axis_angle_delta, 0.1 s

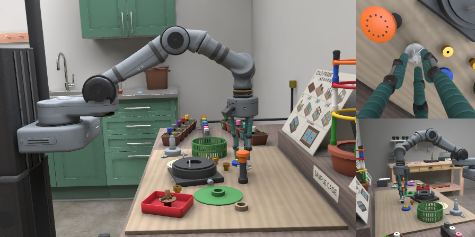R 678 10 83, 0 0 -100, -100 1 0, 29. Base. Camera 514 -1223 439, -4 98 -18, 100 4 -4

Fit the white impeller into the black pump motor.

position: 0.0 0.0 -1.5; rotation: 0.56 -0.66 -0.50 0.1
base: 0.0 0.0 0.0
